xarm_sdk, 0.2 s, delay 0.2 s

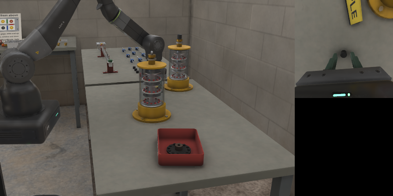R 584 196 31, 0 0 -100, 100 4 0, 42. Base. Camera 527 -1110 475, 2 94 -34, 100 -2 0
arm.set_servo_cartesian([583.7, 196.3, 30.9, -179.8, 0.3, 92.4])
arm.set_gripper_position(324)
base.move(0.0, 0.0, 0.0)

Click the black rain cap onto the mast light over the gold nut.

arm.set_servo_cartesian([582.9, 196.7, 15.7, -179.8, 0.2, 92.5])
base.move(-0.1, -0.1, 0.0)
